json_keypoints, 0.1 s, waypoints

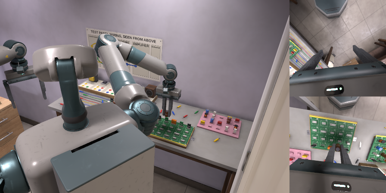R 305 -592 103, 0 -1 -100, 89 46 -1, 20. L 624 29 254, 0 0 -100, 0 100 0, 128. Base. Camera -440 150 837, 68 -53 -51, -61 -80 2
{"right": {"points": [305.1, -590.7, 222.8, 286.6, -600.8, 103.0, 322.5, -582.5, 102.7]}, "left": {"points": [624.0, 28.6, 373.7, 623.6, 102.8, 253.8, 623.6, -45.2, 253.6]}, "base": [0.0, 0.0, 0.000]}

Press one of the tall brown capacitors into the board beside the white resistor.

{"right": {"points": [309.9, -583.2, 177.7, 300.7, -588.1, 57.8, 318.5, -579.0, 57.7]}, "left": {"points": [624.2, 27.6, 373.4, 624.1, 101.7, 253.5, 624.1, -46.3, 253.4]}, "base": [0.1, -0.3, 0.000]}
